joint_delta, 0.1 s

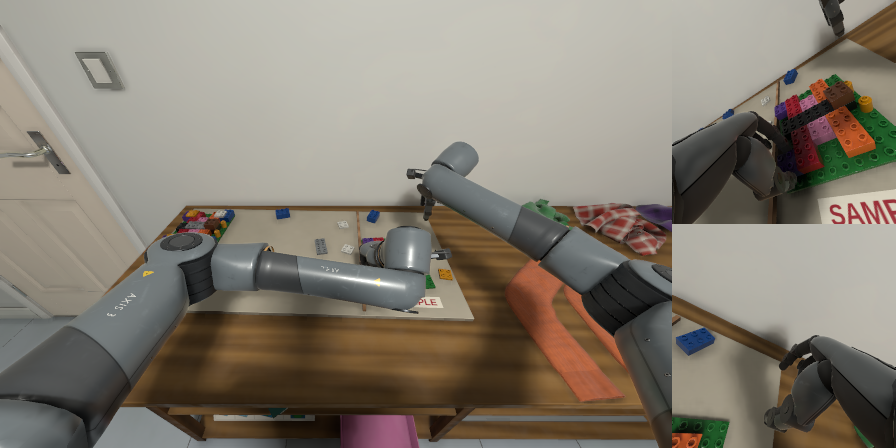R joints 65 50 -55 78 49 -72 56, 751 -243 102, 1 0 -100, 97 -24 0, 39, tips 17 9 123, 27 84 124, 6 44 75, -13 40 66. L joints 75 24 -79 104 41 -101 113, 534 -80 40, 2 0 -100, -94 -34 -2, 13, tips 15 -27 123, 25 -66 125, 6 -45 64, -14 -43 57. Torso joints 536. Base. Head 3 38. Camera 135 5 505, 79 4 -61, 5 -100 0

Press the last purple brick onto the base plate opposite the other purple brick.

R502497499493501502497501t500500500i500500500m500500500r500500499 L495496491492497509498488t505477493i498524491m500500500r500500500 B500500500
